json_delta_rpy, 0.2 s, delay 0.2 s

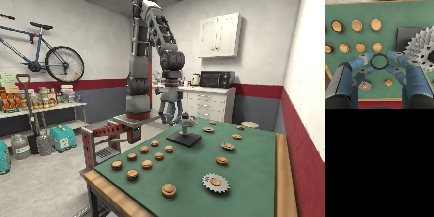R 656 -153 152, 1 -1 -100, 0 100 -1, 25, tips 18 -20 147, 18 21 146, -18 21 146, -18 -20 146. Camera 994 -657 359, -59 77 -24, 80 61 1

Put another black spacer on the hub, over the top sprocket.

{"arm": {"position": {"x": -0.9, "y": 38.6, "z": 9.0}, "grip": 0.17}}
